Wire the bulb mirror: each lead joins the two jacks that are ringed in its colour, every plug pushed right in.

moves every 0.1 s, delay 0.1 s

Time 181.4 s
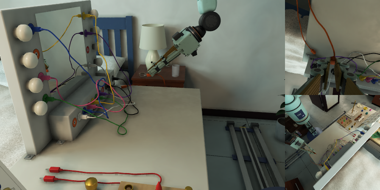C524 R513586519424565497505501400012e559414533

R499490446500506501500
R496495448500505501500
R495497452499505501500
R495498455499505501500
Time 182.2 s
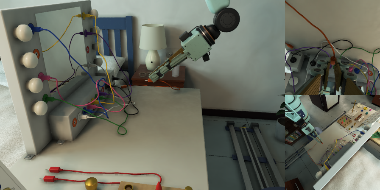C524 R511581478424564509488500401012e530418481

R491500454501503500500
R489500452501502500500
R487501451500502500500
R484502450
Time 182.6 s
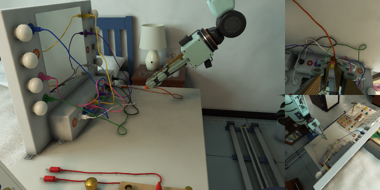C524 R506581455424564512484500401012e524418447

R483503449501501500500
R482503449501501500500
R481504448500502500500
R478505450
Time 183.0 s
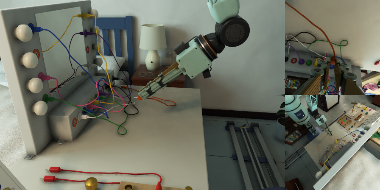C524 R498583433424564514482501402012e527416415

R473507454
R464511465
R456515477499500499500
R451518490
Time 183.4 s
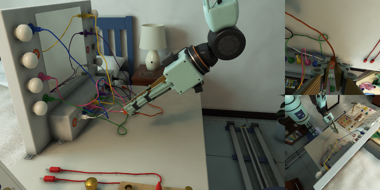C524 R485587418425564516481501402012e530417399

R450519502
R452518509
R457516513
R466512517
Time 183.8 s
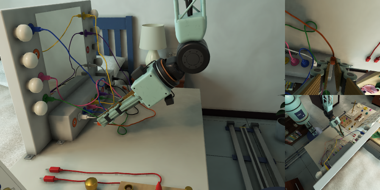C524 R464595418425564516480501402012e526423406

R474509520
R482506519
R489504515
R495501509
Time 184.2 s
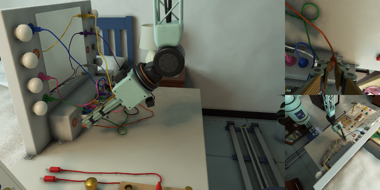C524 R453599425425565515481500402012e523426414

hold
R500500501
hold
hold
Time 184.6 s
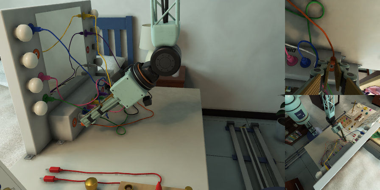C524 R452599427425564515481500402012e522427415

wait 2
R498499500
R496499501
R495499501
R495499501
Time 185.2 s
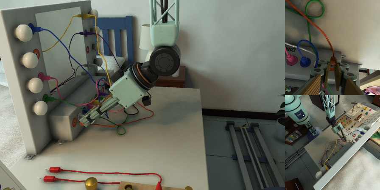C524 R451599427425564515481500402012e522426416

R495499501
R494500501
R495500501
R496500501
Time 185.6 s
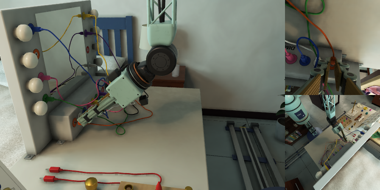C524 R449598427425564515481500402012e522426416

R495500501
R494500501
R493500501
R494500501
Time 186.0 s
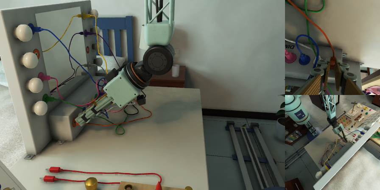C524 R447598428425565515481501402012e522426417

R492500501
R491500501
R491500501
R491500501
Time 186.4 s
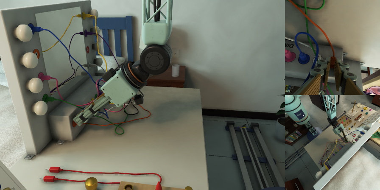C524 R446598428426565515481501402012e522426417

hold
hold
R495500501
R499500500501500502510
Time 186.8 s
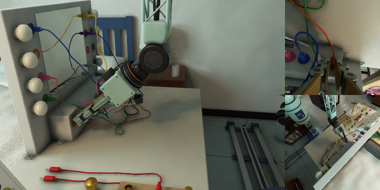C524 R446598428426566515481500402012e522426417

R500500500501500502509
hold
hold
R501500500
